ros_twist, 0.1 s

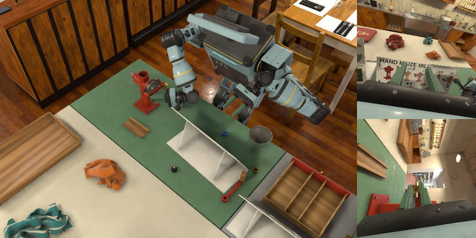R 575 -148 189, 66 -74 -11, 17 1 98, 16. L 504 280 364, 90 -17 -40, -18 -98 1, 49. Base. Camera 1407 793 1501, -48 -44 -76, -67 74 0

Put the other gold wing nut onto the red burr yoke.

right_twist: {linear: {x: -0.001, y: -0.025, z: -0.001}, angular: {x: 0.00, y: 0.00, z: 0.00}}
right_gripper: {position: 0.001}
left_twist: {linear: {x: 0.000, y: 0.000, z: 0.000}, angular: {x: 0.00, y: 0.00, z: 0.00}}
left_gripper: {position: 0.049}
cmd_vel: {linear: {x: 0.000, y: 0.000}, angular: {z: 0.00}}
